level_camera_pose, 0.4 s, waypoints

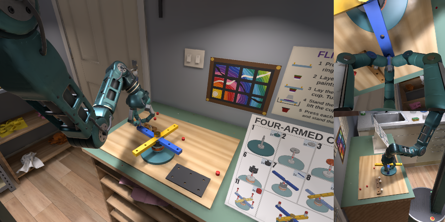R -124 433 646, -2 100 0, -100 -2 -1, 10, tips 0 -13 135, 12 7 135, -11 7 135. Base. Camera 547, -1 50 87, 100 1 0
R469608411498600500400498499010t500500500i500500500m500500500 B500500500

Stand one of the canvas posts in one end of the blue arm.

R469611412500600498400500498000t500517487i477487477m523487477
